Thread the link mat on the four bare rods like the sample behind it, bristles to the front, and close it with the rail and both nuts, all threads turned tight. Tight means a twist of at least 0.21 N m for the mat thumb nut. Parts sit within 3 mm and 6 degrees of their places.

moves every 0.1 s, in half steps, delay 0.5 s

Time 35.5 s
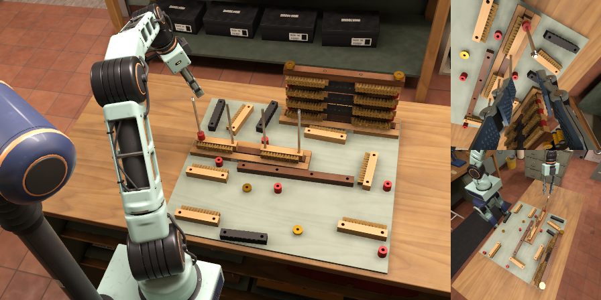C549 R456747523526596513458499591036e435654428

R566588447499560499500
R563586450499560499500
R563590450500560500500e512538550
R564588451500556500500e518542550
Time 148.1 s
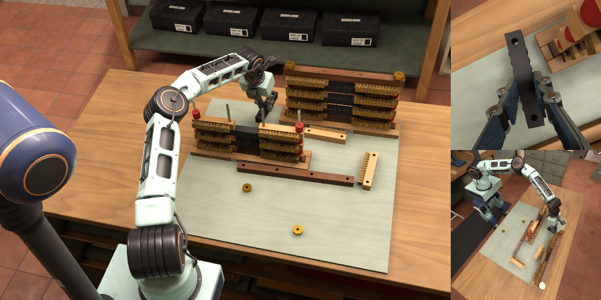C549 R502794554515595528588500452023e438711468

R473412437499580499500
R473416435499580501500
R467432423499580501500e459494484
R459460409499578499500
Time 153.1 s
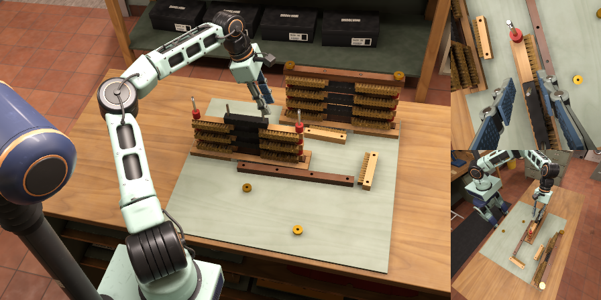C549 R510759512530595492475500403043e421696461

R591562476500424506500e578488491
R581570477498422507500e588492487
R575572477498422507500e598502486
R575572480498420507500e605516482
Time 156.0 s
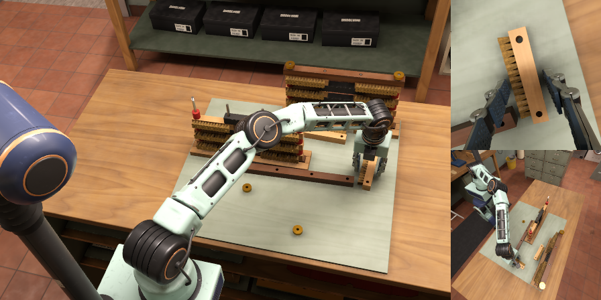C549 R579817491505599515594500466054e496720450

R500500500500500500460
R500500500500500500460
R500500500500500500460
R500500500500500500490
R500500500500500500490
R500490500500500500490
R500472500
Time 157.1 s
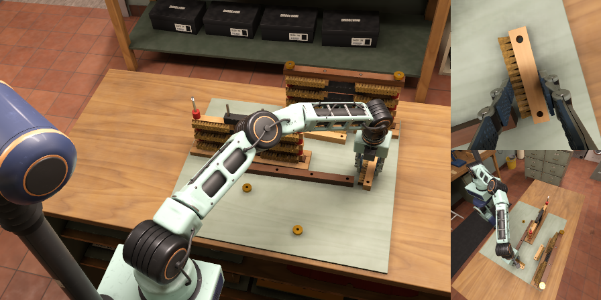C549 R578816491505599515594500466039e496720450

R468408495499424501500e494456489
R453420492500422500500e479450498
R435436493500422500500
R424450490499424501500
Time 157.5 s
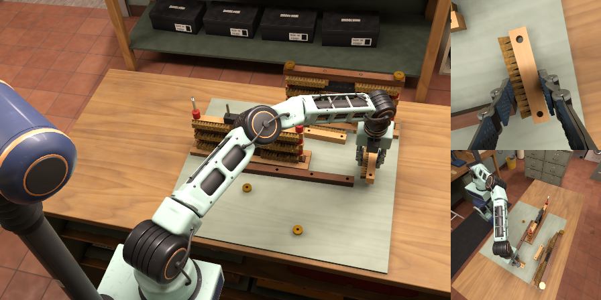C549 R578798491502599516600500492039e496710447

R414460489499424501500
R407464487499424501500
R398462493499428501500e431440503
R390458501499434501500e422440500
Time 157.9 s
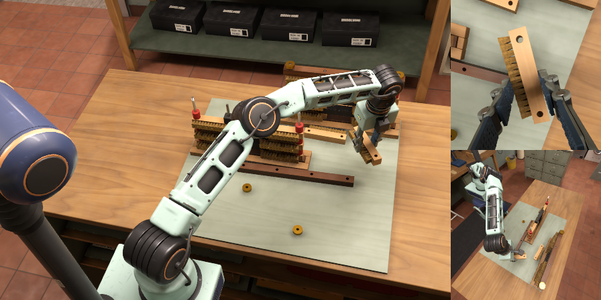C549 R570782490494599515591499542039e492698446

R391454514497454500500e424444496
R394446531499478501500e427452493
R400444547499494501500e435464496
R410446557e446478499
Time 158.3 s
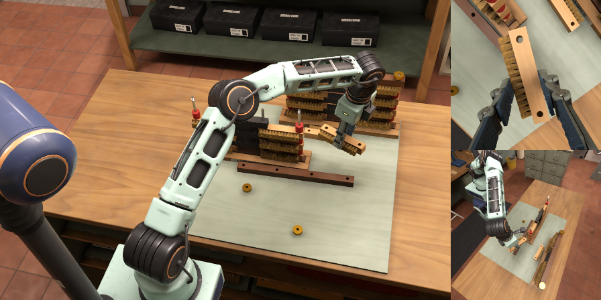C549 R548772488487599508548499588039e478684446

R429456553
R450466538
R473482521
R490494510
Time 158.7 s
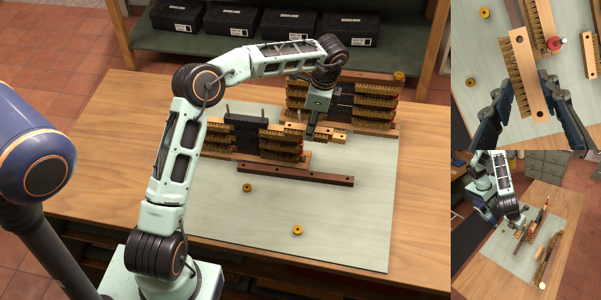C549 R528762493486599505528499596039e462672445

hold
R500500500
hold
hold
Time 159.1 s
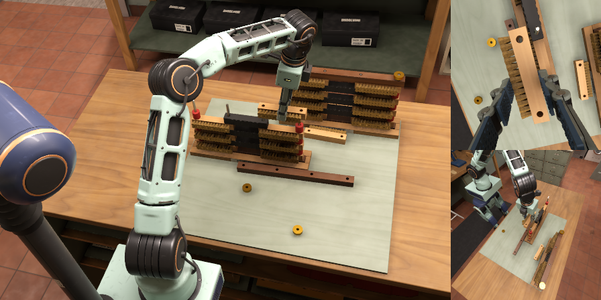C549 R514753503486599504528500596039e456670445

R503500514500498500500
R505500528500496500500
R505504531
R505506523
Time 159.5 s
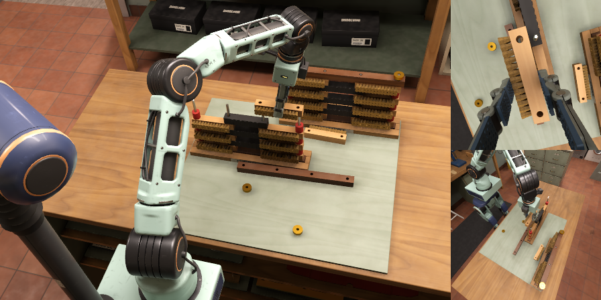C549 R514753503485599504528500596039e456670445

R503510514
R501514504
R500518500
R500520500
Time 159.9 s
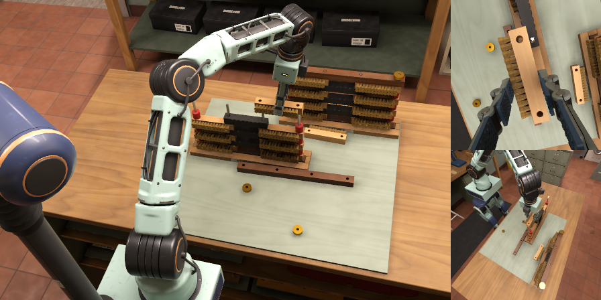C549 R514753507485599504526500597039e458674448

R500520500
R500518500
R500510500
hold
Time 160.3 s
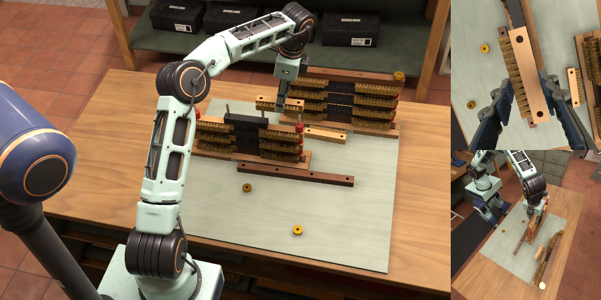C549 R515756510485599504526500596039e459676449

R500502500
hold
R500500500
R500514500
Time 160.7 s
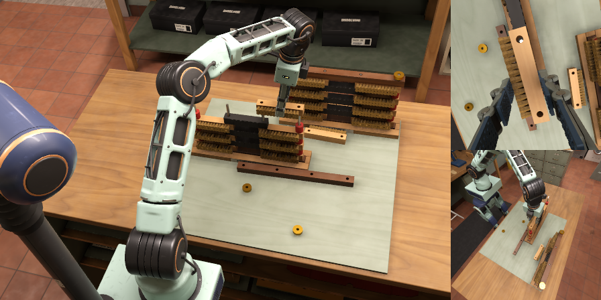C549 R515759510485599504526500596039e459676449

R500530500e497512511
R500542500e497516514
R499548501
R499538501
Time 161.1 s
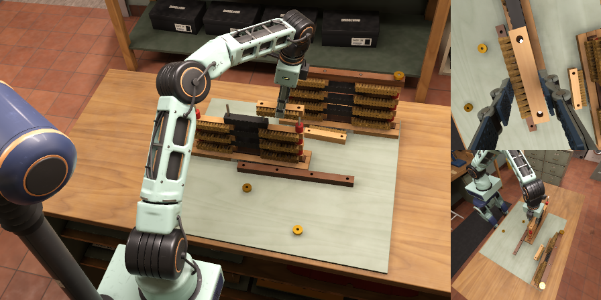C549 R515760509485599504526500596039e459677449

R499522499501500501513
R499510499
hold
hold
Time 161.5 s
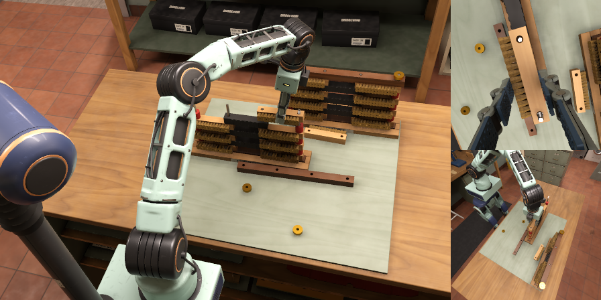C549 R515768510485599504526500596039e459679452

hold
hold
R500480500
R501458501
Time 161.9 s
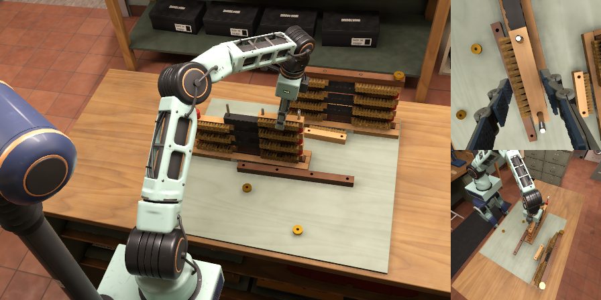C549 R515771509484599505526500596052e459680452

R517428506
R538414513
R573434526504500496500e559532504
R597476537507502493497e578560511
R604524538510504490500e579570510
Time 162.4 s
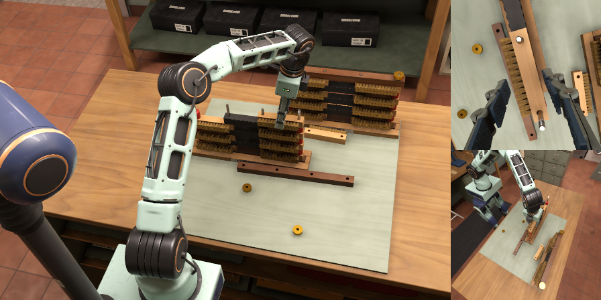C549 R515767510484599505526500596052e459679451

R600560537514504489500e566568508
R587588532516504487500
R575602528516506485500
R563608525516506485500
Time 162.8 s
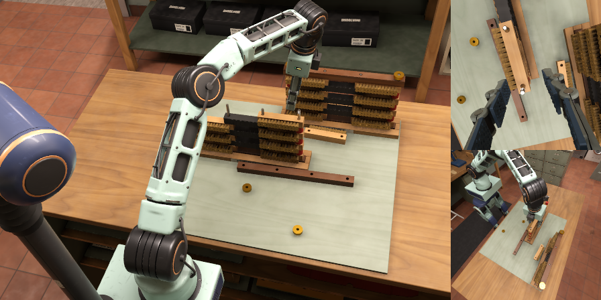C549 R529753515488599507527497596050e471685451

R558612522516506485500
R549614519514506486500
R537612515510506487500
R521588507507504490500
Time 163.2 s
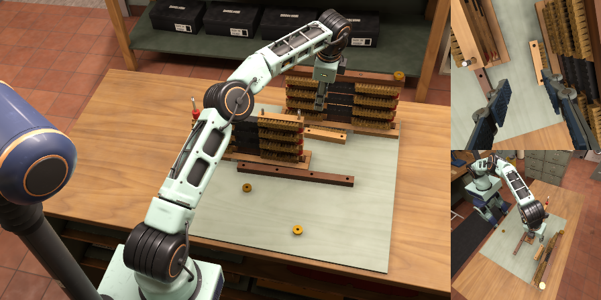C549 R548770521497599517529485594049e482698453

R507558502506502494500e491518511
R501530499
hold
hold
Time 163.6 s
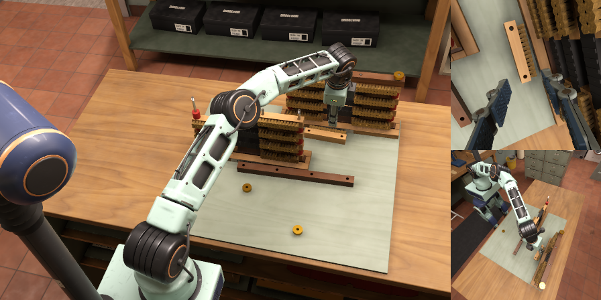C549 R558794525507597525531474591049e484707455

hold
hold
R501510507
R503524514
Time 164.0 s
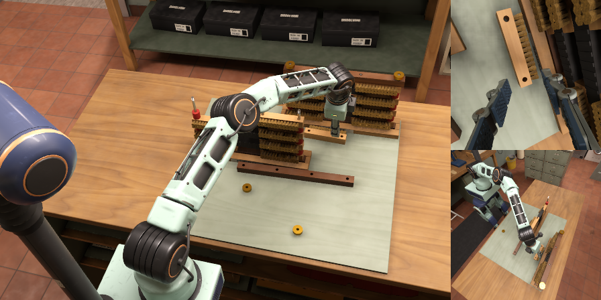C549 R559802525509596528531471590049e483710456

R504544518500498500500
R504556521
R504554513500498500500
R501542504
R501528501501500499500
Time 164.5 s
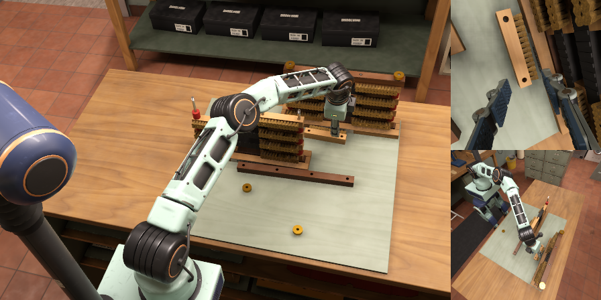C549 R559803526509596528531471590049e484712456

R500518500
R500510500
hold
hold
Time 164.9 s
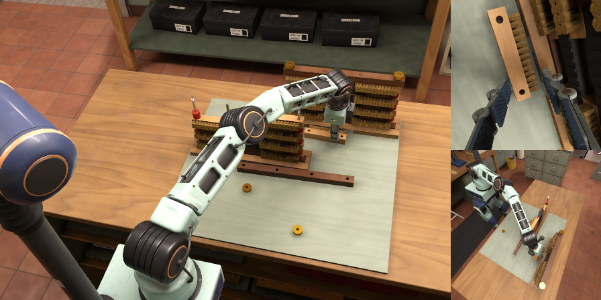C549 R560814529508596527530472591049e488723456

hold
R500500500500500500460
R500500500500500500460
R500500500500500500460
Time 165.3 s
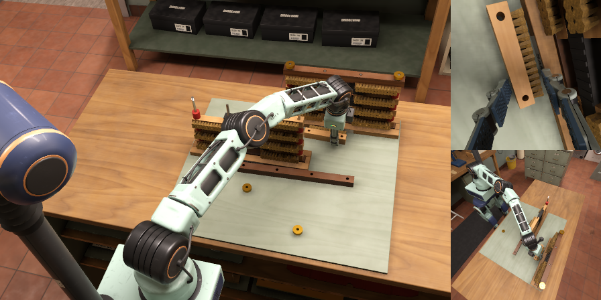C549 R560817529509596528530471591049e488724456

R500500500500500500490
R500500500500500500490
R500500500500500500490
R500490500
R500472500
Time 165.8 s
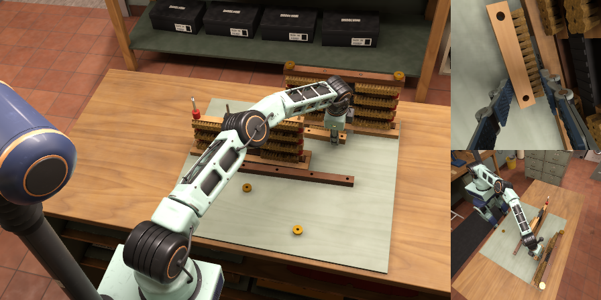C549 R560817529509596528530471591043e488724456

R500442500
R500408500
R500384500
R497376500e490446496
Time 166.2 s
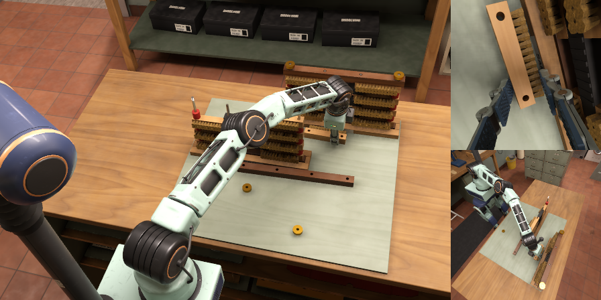C549 R560817529509596528530471591042e488724456

R497374500
R494376500
R477384497500504500500
R452394497500510500500
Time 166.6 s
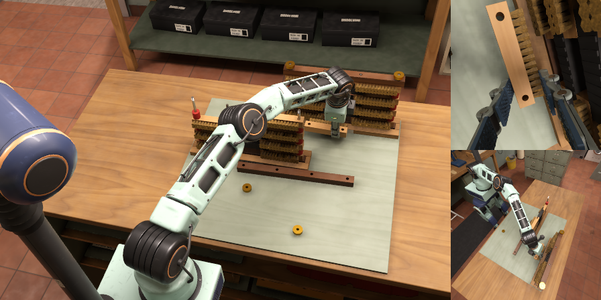C549 R560802529509596528530470591042e486712455

R422416495499528501500
R401442493499554501500e373426512
R394464492497570500500
R397476492497576500500
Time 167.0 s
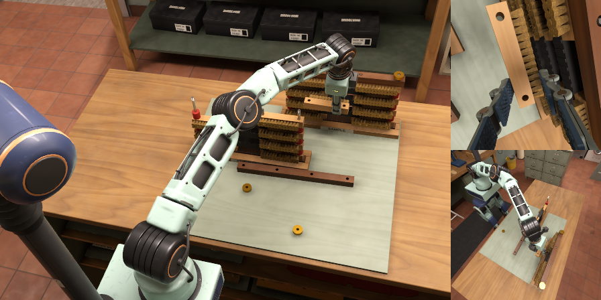C549 R559775529510596528530471591042e483700453

R408482492497578500500
R412484493500578500500
R412484493500578500500e418522516
R415484493499578501500
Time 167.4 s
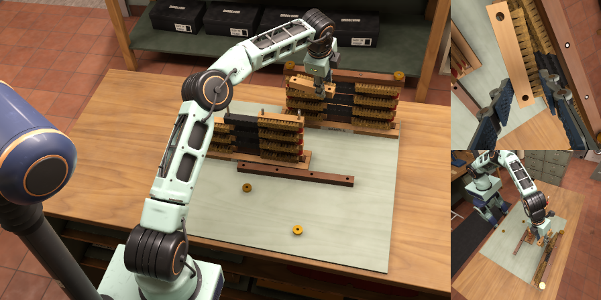C549 R541758528516595525555470578042e458683455

R419486495499578501500
R422486495497578500500
R421486493499578501500
R421488493500578500500
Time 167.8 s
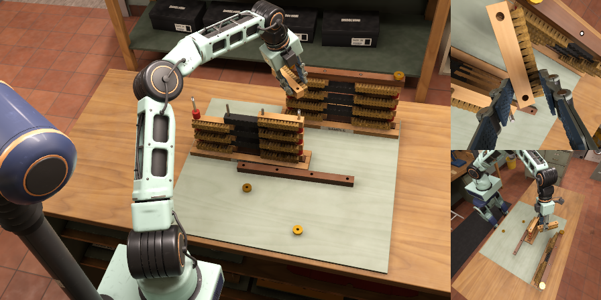C549 R521754527527595512589470535042e436683456

R421486493500576500500e498532516
R417486495499578501500
R415486493500578503500
R417486492500578503500
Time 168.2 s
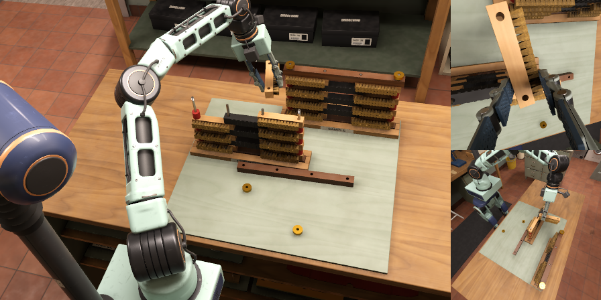C549 R503750526529596494593470480042e429689459

R410484493501578501500
R407486493500578500500
R405500494499576501500e494492494
R407526493500574503500e476484490
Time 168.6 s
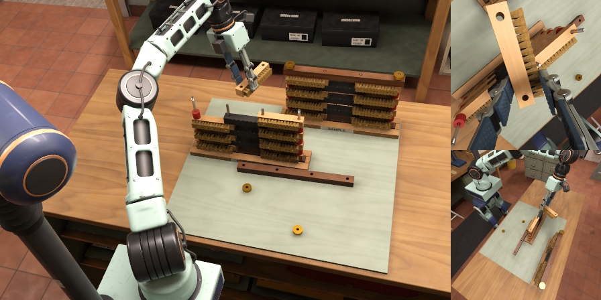C549 R485747524521595479567470432042e430695462

R431542495501562501500e468484490
R465546498500542500500e479492493
R493534501500522500500
R503518500
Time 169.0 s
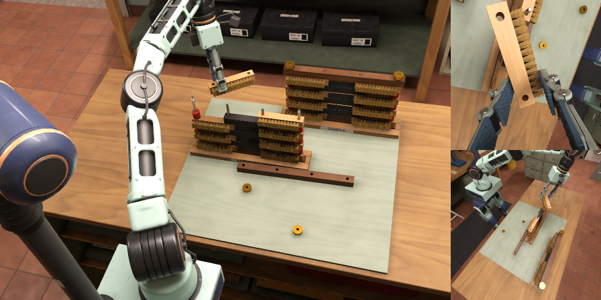C549 R465744523506596471517471406042e430694462

hold
hold
hold
R494500514501504499500
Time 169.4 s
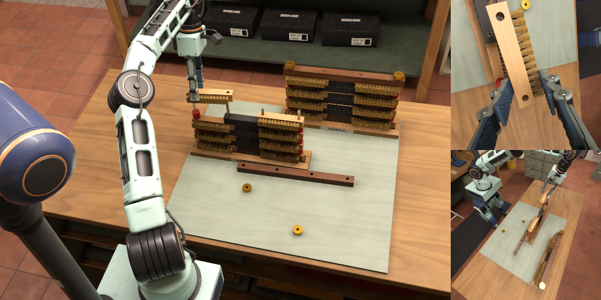C549 R453752522494595471480470407042e425693460

R490502527500506497500
R490504530500504497500
R491506525
R496510513
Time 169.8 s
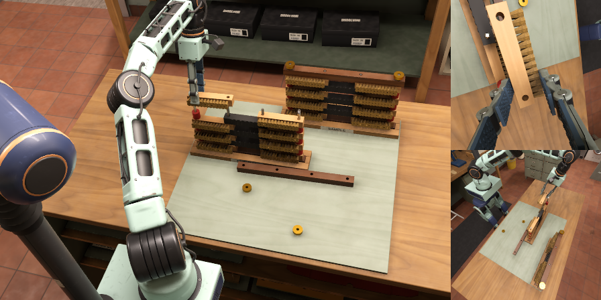C549 R454753522493596471478471407042e425692460

R499516504
R499518501
R499518499
R500524500
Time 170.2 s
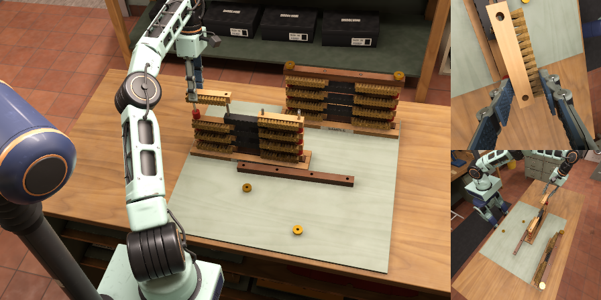C549 R452754527494596472475471408042e430698463

R499530501
R496528501
hold
R497524500497500503490
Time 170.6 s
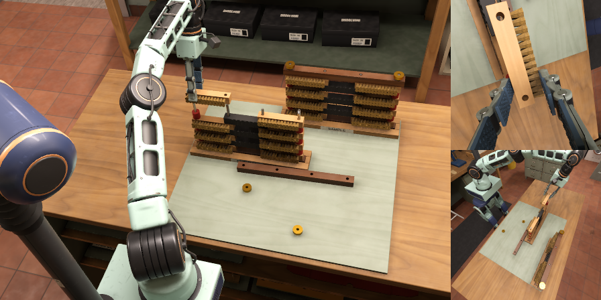C549 R451756528494596473475472407042e430698464

R497520500
hold
R497520500497500500500
R497520500
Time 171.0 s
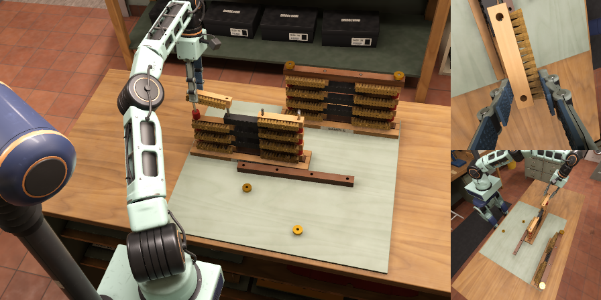C549 R452758528495596473475473407040e429698464

hold
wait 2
R497500500
R497482500500500500500
R500472500
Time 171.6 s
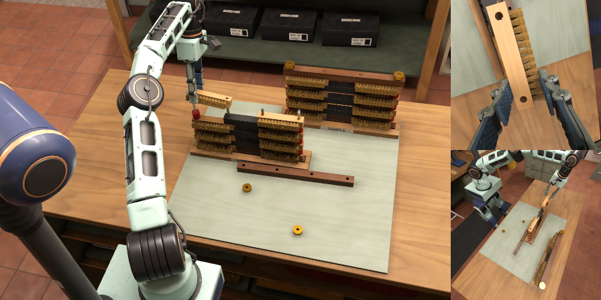C549 R452758528494596473475473407039e429698464

R500470497
R501484499
R500496500
hold
hold
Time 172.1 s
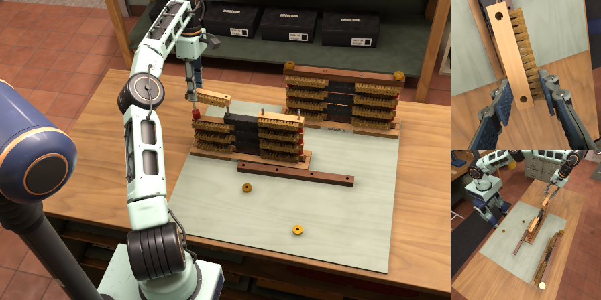C549 R451755528494596473475473407039e429697463

R499486496
R497476489
R495494480500496500500
R493522476497494500500
R495522483
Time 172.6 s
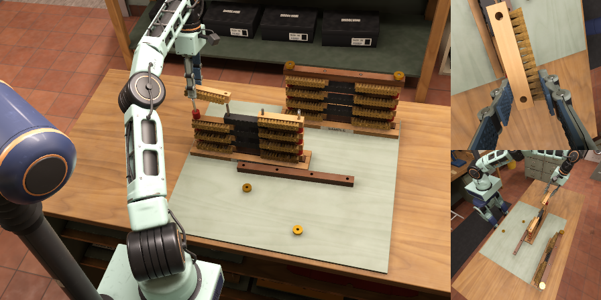C549 R451753528494596473475473407039e430696463

hold
hold
hold
R498500513499502493500
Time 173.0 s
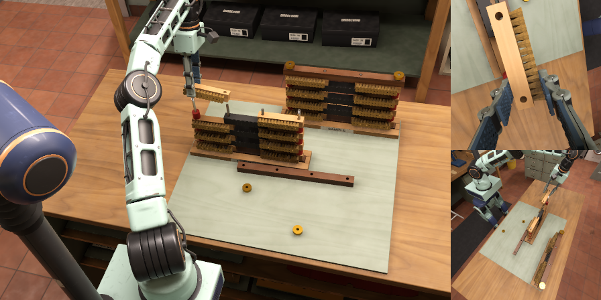C549 R451751525494596473477472407039e425693460

R498500524497502486500
R497502525
R498502518500500497500
R500506508
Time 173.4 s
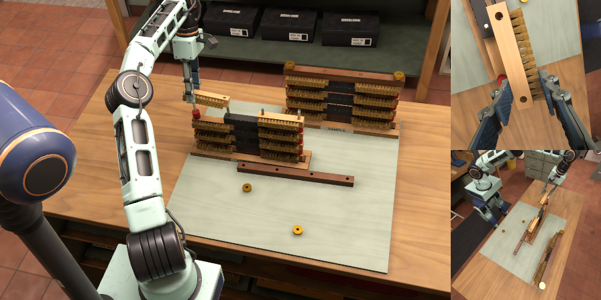C549 R450753524495596472478472407039e424692460

R500514503
R499518501
R500518500
R500518500
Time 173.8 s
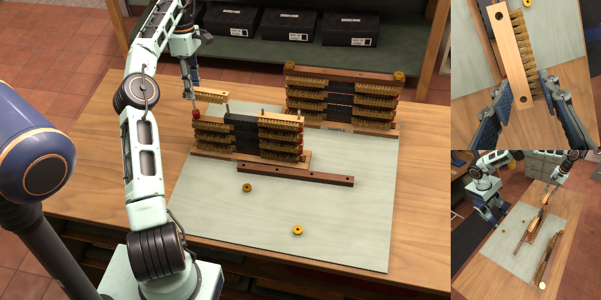C549 R450753528501596471475472407039e429699464

R500516500
R500514500
hold
hold
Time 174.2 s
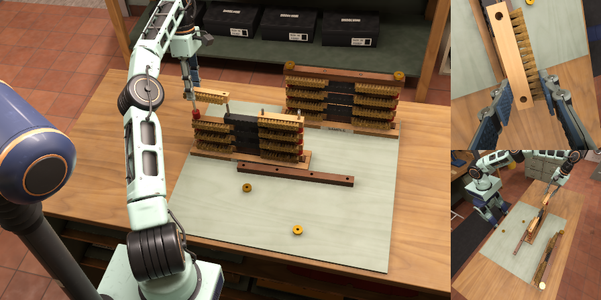C549 R450756529501596471475472407039e428699464

R500496500
R500480500500500500500
R500468500
R500468500
